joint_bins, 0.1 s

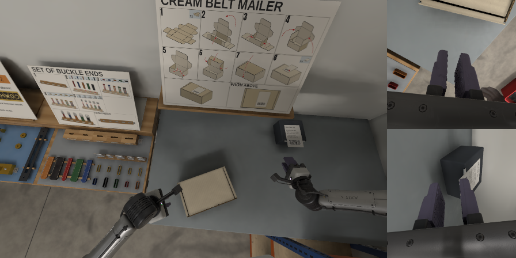R joints 27 73 -104 108 -51 -59 45, 296 -442 118, 83 -11 -55, 55 -4 83, 24. L joints -13 29 -41 132 19 -89 -26, 210 107 161, 6 -26 -96, -98 -22 0, 14. Torso joints 584. Base. Head -8 69. Camera 215 -8 887, 36 -5 -93, -14 -99 0

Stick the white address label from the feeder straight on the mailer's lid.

126 127 128 113 115 122 148 64 128 128 128 128 128 128 128 38 128 128 128 128 128 128
